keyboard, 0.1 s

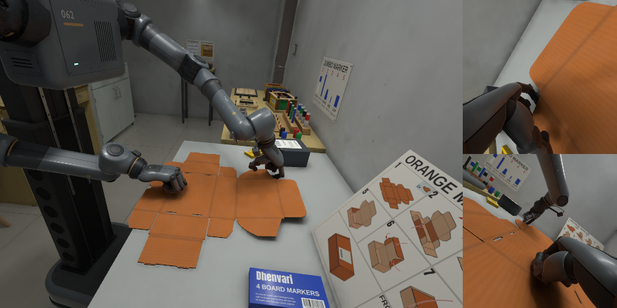R -127 454 567, 47 88 -1, 88 -47 -5, 0, tips 37 66 99, 25 46 64, 6 40 65, -13 38 60. L 150 431 683, -29 90 32, -95 -30 -4, 33, tips 17 -13 110, 27 -81 111, 6 -44 75, -13 -40 67. Base. Camera 1249, 4 47 88, 100 -8 0

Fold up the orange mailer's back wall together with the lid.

L> a5 r14 x1
